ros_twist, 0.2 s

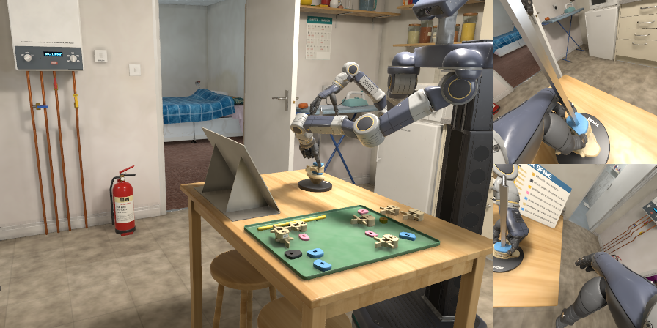R 352 -422 1038, 0 0 -100, 100 0 0, 96, tips 15 -12 123, 21 106 124, 4 106 125, -13 107 122, -28 104 102. L 423 -201 851, -38 4 -92, 10 99 -1, 29, tips 15 -16 124, 15 -75 125, 6 -45 63, -10 -42 56, -22 -42 51. Base. Camera 822 1497 1275, -5 -97 -25, -100 5 1

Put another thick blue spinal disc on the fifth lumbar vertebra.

right_twist: {linear: {x: 0.000, y: 0.000, z: 0.000}, angular: {x: 0.00, y: 0.00, z: 0.00}}
right_gripper: {position: 0.096}
right_thumb: {thumb_x: 0.000, thumb_y: 0.000, thumb_z: 0.000}
right_index: {index_x: 0.000, index_y: 0.000, index_z: 0.000}
right_middle: {middle_x: 0.000, middle_y: 0.000, middle_z: 0.000}
right_ring: {ring_x: 0.000, ring_y: 0.000, ring_z: 0.000}
right_little: {little_x: 0.000, little_y: 0.000, little_z: 0.000}
left_twist: {linear: {x: 0.001, y: 0.003, z: -0.004}, angular: {x: 0.00, y: 0.00, z: 0.00}}
left_gripper: {position: 0.015}
left_thumb: {thumb_x: -0.010, thumb_y: 0.066, thumb_z: 0.009}
left_index: {index_x: -0.007, index_y: -0.061, index_z: 0.014}
left_middle: {middle_x: 0.000, middle_y: 0.000, middle_z: 0.000}
left_ring: {ring_x: 0.000, ring_y: 0.000, ring_z: 0.000}
left_little: {little_x: 0.000, little_y: 0.000, little_z: 0.000}
cmd_vel: {linear: {x: 0.000, y: 0.000}, angular: {z: 0.00}}
